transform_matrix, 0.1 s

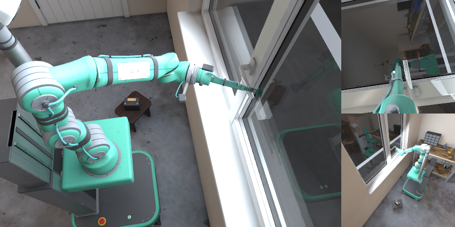R 647 -15 1295, 90 -45 0, -1 0 -100, 40. Camera 307 -402 1980, 7 46 -88, 99 -15 0
matrix: -0.445 -0.005 0.895 0.647 -0.895 0.000 -0.445 -0.015 0.002 -1.000 -0.005 1.295; gripper: 0.040

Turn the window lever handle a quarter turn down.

matrix: -0.448 -0.006 0.894 0.651 -0.894 0.001 -0.448 -0.016 0.002 -1.000 -0.006 1.280
